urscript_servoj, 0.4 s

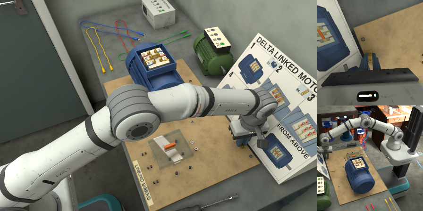R joints 3 58 58 0 64 100, 768 -42 24, 1 0 -100, -97 23 -1, 12. Torso joints 402. Base. Camera 374 -309 754, 21 59 -78, 92 -39 -5
servoj([0.0591, 1.0062, 1.0142, 0.0001, 1.1148, 1.7429])
rq_move(228)
set_torso([0.402])
set_base([0.000, 0.000, 0.0000])

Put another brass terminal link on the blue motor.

servoj([0.0595, 0.9870, 1.0045, -0.0005, 1.1434, 1.7429])
rq_move(255)
set_base([0.000, 0.000, -0.0001])
